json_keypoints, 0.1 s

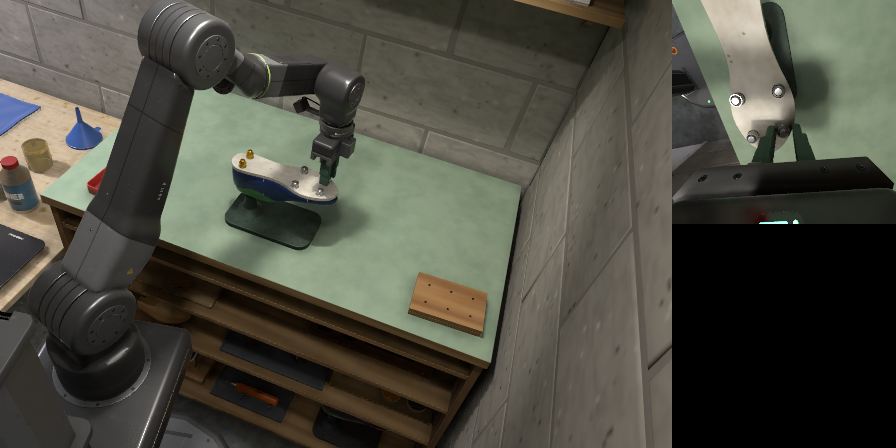R 523 -333 174, -1 0 -100, 94 -34 -1, 24. Base. Camera -413 -366 962, 71 0 -71, 12 -98 13
{"arm": {"points": [523.3, -333.2, 294.1, 502.0, -325.9, 174.3, 543.0, -340.6, 174.0]}, "base": [0.0, 0.0, 0.000]}

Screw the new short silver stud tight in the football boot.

{"arm": {"points": [522.9, -333.2, 294.1, 500.5, -335.5, 174.2, 543.7, -330.4, 173.9]}, "base": [0.0, 0.1, 0.000]}
